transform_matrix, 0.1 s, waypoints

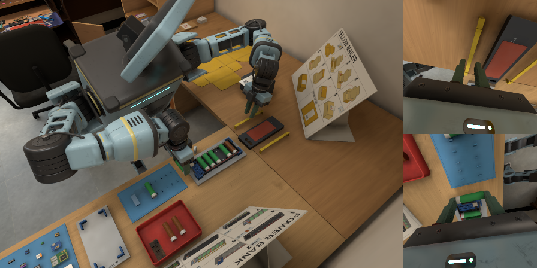R 424 -57 73, 0 0 -100, -100 8 0, 64. L 395 323 53, -3 -24 -97, 100 -9 -1, 22. Base. Camera 852 -282 802, -51 39 -77, 64 77 -4
right matrix: -0.082 -0.997 0.000 0.424 -0.997 0.082 -0.004 -0.057 0.004 0.000 -1.000 0.073; gripper: 0.064
left matrix: 0.081 0.996 -0.030 0.395 0.966 -0.086 -0.245 0.323 -0.247 -0.009 -0.969 0.053; gripper: 0.022
base: 0.000 0.000 0.000

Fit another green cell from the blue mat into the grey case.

right matrix: -0.073 -0.997 0.002 0.447 -0.997 0.073 0.002 0.060 -0.002 -0.002 -1.000 0.079; gripper: 0.057
left matrix: 0.077 0.996 -0.035 0.395 0.966 -0.083 -0.243 0.324 -0.245 -0.015 -0.969 0.053
